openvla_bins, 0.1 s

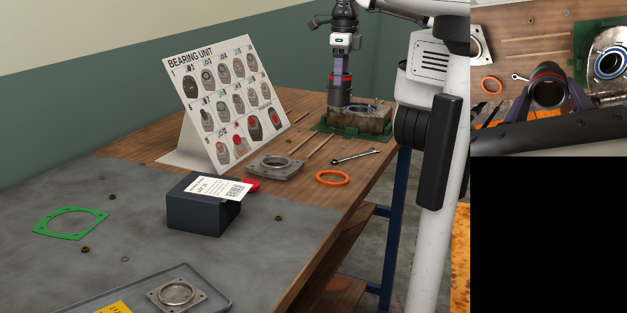R 274 -204 1358, 0 93 37, 37 -35 86, 58. Base. Camera 1360, 0 -93 -38

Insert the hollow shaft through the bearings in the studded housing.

138 122 143 129 127 128 112 128 128 128
